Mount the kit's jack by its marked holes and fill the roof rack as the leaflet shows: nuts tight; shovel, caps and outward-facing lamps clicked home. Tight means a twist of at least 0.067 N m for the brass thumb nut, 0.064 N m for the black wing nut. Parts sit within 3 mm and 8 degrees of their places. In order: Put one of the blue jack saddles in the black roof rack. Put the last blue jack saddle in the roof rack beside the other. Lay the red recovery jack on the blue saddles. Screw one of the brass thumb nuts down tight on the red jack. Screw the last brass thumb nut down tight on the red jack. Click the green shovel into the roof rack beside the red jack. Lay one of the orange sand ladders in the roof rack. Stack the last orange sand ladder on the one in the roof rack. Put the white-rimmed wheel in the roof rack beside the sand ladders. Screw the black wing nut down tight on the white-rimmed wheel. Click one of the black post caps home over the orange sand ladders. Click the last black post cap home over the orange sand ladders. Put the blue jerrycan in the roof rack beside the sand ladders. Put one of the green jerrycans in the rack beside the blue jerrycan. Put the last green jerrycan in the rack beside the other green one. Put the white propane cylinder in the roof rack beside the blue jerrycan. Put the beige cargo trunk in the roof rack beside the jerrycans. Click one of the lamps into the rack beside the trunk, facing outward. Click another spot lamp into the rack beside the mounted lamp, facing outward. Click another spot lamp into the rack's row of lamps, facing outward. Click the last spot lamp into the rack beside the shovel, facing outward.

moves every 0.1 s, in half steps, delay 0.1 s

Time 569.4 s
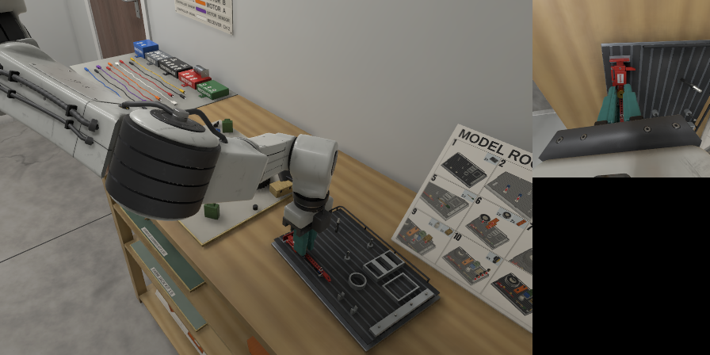C536 R522650390500600500575500566013e474553330

R500500500500516500500
R500500500500510500500
hold
hold
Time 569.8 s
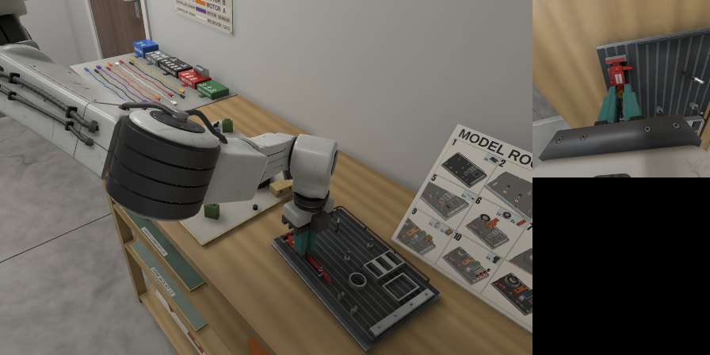C536 R522650390500600500582500558013e473554329

R499500502500500500510
R499500502500500500509
hold
hold
hold
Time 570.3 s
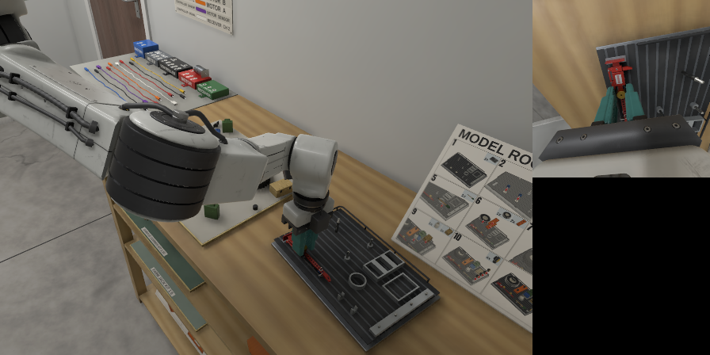C536 R522650390500600500582500558023e473554329

hold
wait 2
R501476498
R499452502500498500505
R493434520500490500500
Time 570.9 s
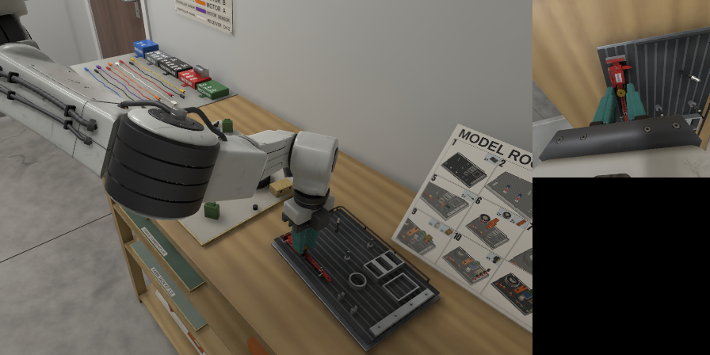C536 R522646390500600500582500558022e473553329

R484432545500478500500
R471454581500460500500
R460484612500444500500
R456502629502436501500
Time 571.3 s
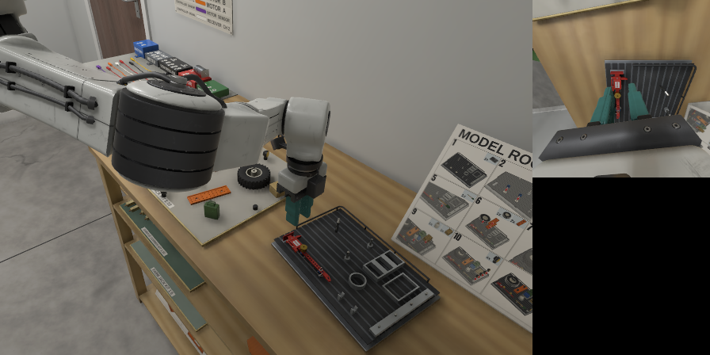C536 R517635402500600500568500574027e475546331

R455504630500436500500e550490589
R453504629500436500500e547488598
R453502629500436500500e543502602
R454504628500436500500e535512605
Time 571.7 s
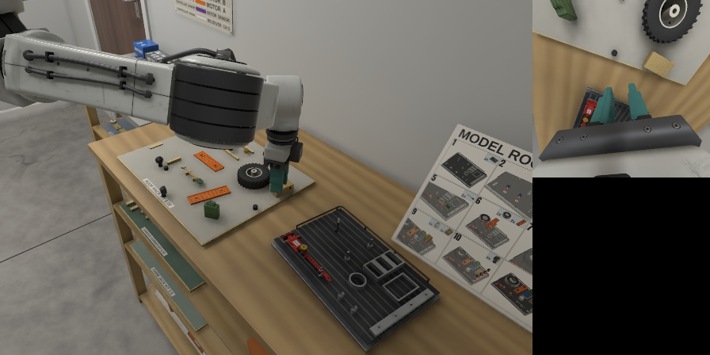C536 R507637429500600500526500596027e485546350

R456502629500436500500e530508614
R456504629502436501500e521510612
R455504630502436501500e515512620
R456502629500436500500e505512622
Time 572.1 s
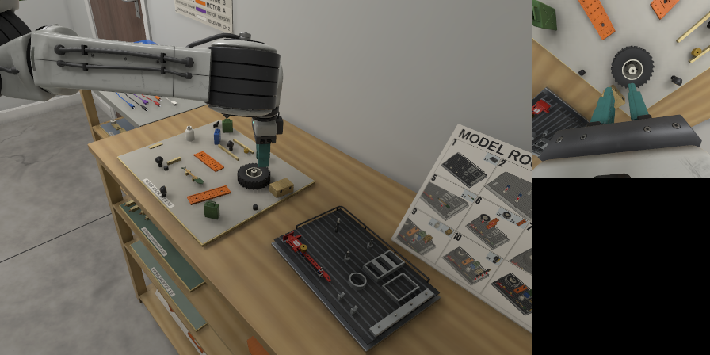C536 R497637456500600500480500598027e491548373

R453502629500436500500e498514623
R454504628501438498500e488512625
R455514621500440500500e481520616
R471514584501458498500e481516585
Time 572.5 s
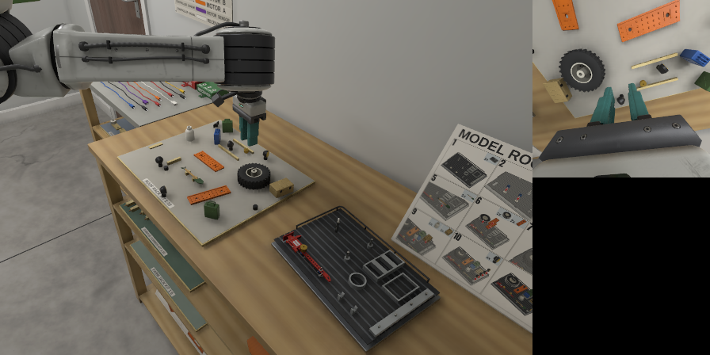C536 R487638483500600500438500578027e490551399

R484524542502478501500
R497514513
R499508504
R500500500501500498500
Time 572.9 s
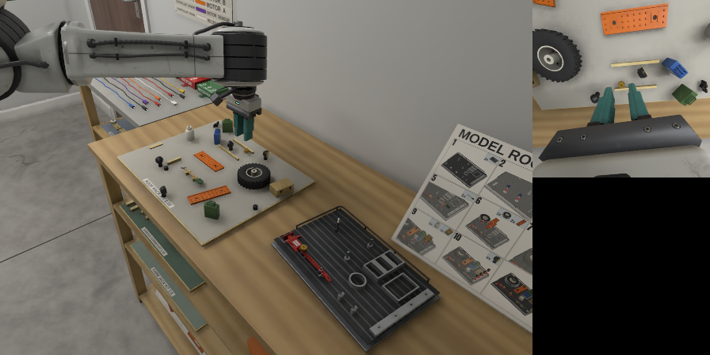C536 R484642492499600500427500568027e487554411

hold
R501498498
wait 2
R501498498
hold
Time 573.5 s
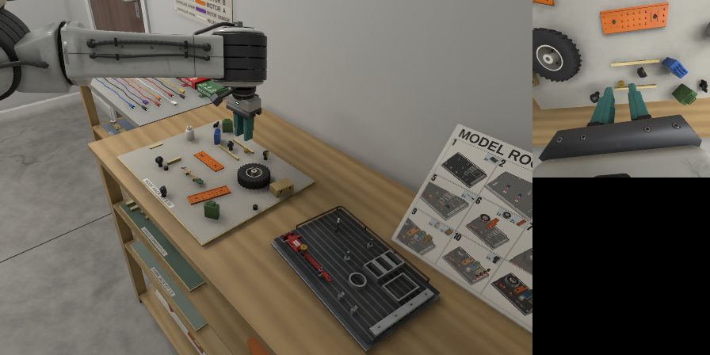C536 R484642492500600500427500568027e487554411

hold
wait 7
R499500502
hold
hold
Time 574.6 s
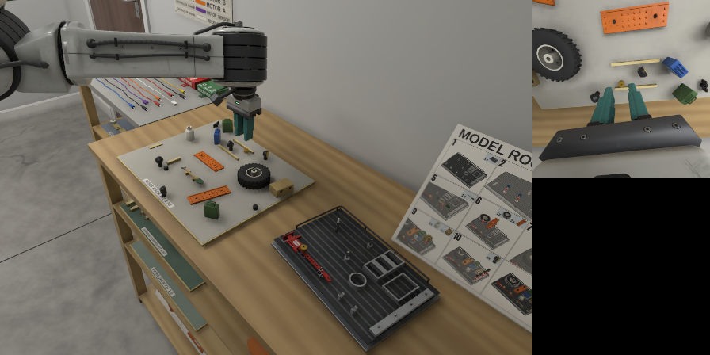C536 R484642492500600500427500568027e487554411

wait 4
R501512498
R501526498
R498540499
R498544499
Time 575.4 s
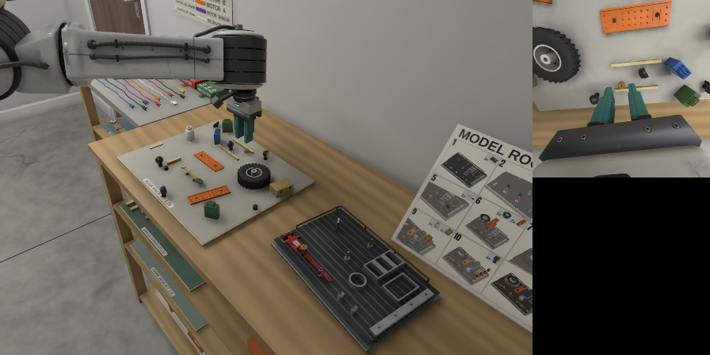C536 R484645492500600500427500568027e487556411

R500540500
R500532500
R500522500
R500516500500500500473
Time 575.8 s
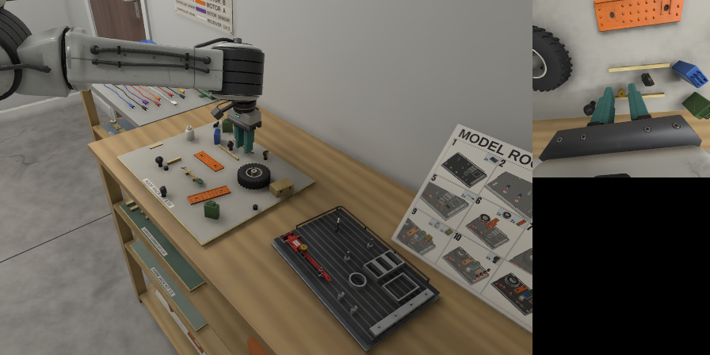C536 R484653492500600500427500568027e485562412

R500508500
R500504500
R500502500
hold
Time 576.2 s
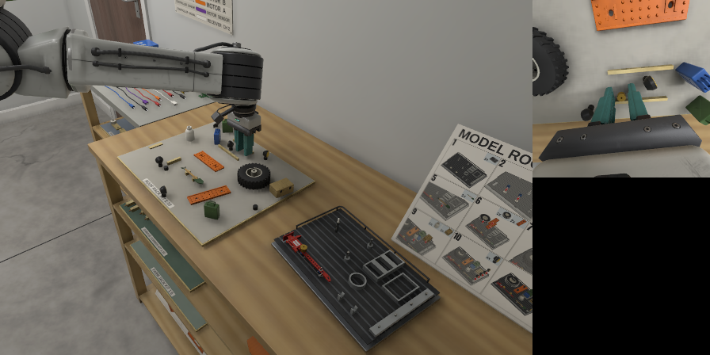C536 R484655492500600500427500568021e485563413

hold
hold
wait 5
R498478499
R498452499
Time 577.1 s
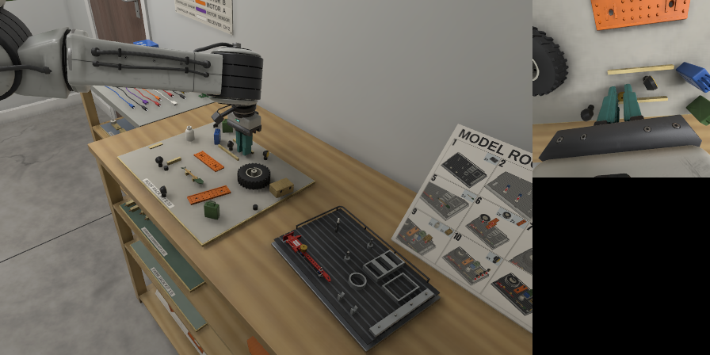C536 R484656492500600500427500568014e485563413

R504426495500498500500
R508418485500490500500e514444475
R521432446500462500500e519444448
R537454407500434500500e521452412
